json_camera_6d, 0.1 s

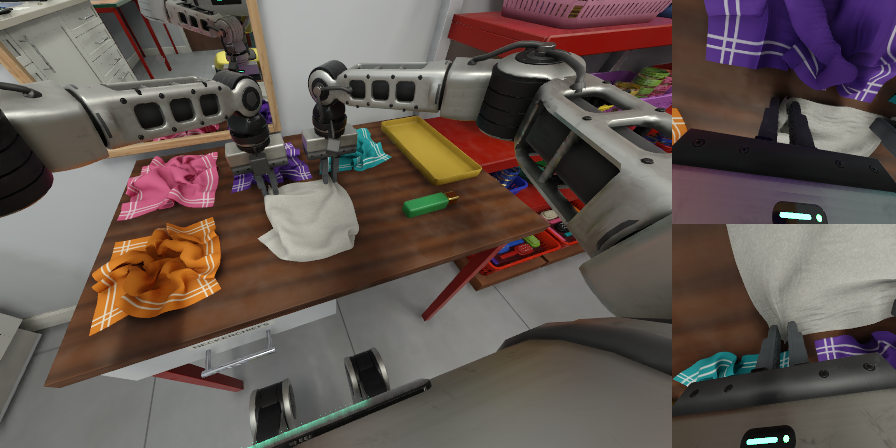R -16 -116 560, -2 65 76, -95 23 -22, 11. L -156 -80 530, 3 63 77, 95 -26 18, 14. Base. Head -17 50. Camera 1099, 0 -64 -77
{"right": {"position": [-0.016, -0.116, 0.560], "rotation": [0.318, 0.727, -0.608, -0.948, 0.228, -0.223], "gripper": 0.011}, "left": {"position": [-0.156, -0.080, 0.530], "rotation": [-0.319, -0.728, 0.607, 0.947, -0.263, 0.182], "gripper": 0.014}, "base": [0.000, 0.000, 0.000], "head": [-0.300, 0.876]}

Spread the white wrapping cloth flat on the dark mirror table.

{"right": {"position": [-0.012, -0.115, 0.563], "rotation": [0.318, 0.727, -0.608, -0.948, 0.227, -0.223], "gripper": 0.018}, "left": {"position": [-0.160, -0.078, 0.530], "rotation": [-0.319, -0.728, 0.607, 0.947, -0.264, 0.181], "gripper": 0.019}, "base": [0.000, 0.000, 0.000], "head": [-0.300, 0.876]}
